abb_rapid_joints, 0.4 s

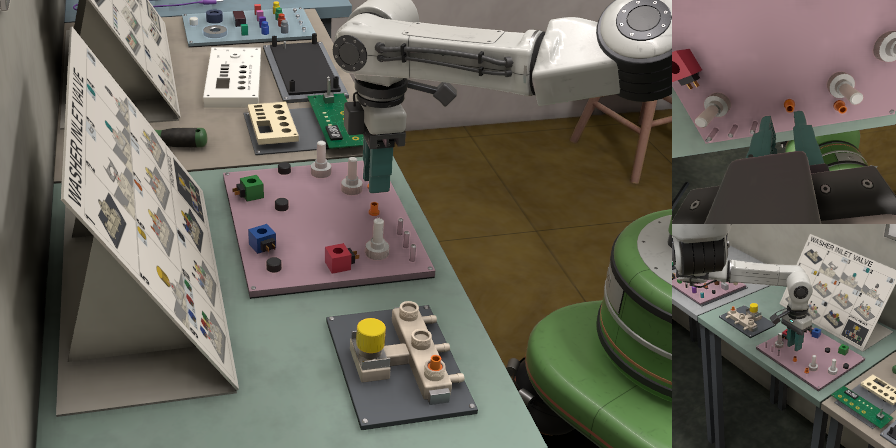R joints -41 58 103 100 -57 -85 -39, 704 -126 65, 0 0 -100, -42 -91 0, 23. Torso joints 553. Base. Camera 1449 757 744, -51 -66 -55, -80 60 2
MoveAbsJ [-41.5,58.5,102.7,99.7,-56.6,-84.6,-38.7], vmax, fine, tool0;
g_MoveTo 23.5;
Set_torso [553.3];
Set_base [0.0,0.0,0.0];

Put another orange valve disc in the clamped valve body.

MoveAbsJ [-40.7,57.3,103.1,98.8,-55.5,-83.9,-39.1], vmax, fine, tool0;
Set_base [0.2,0.0,0.0];
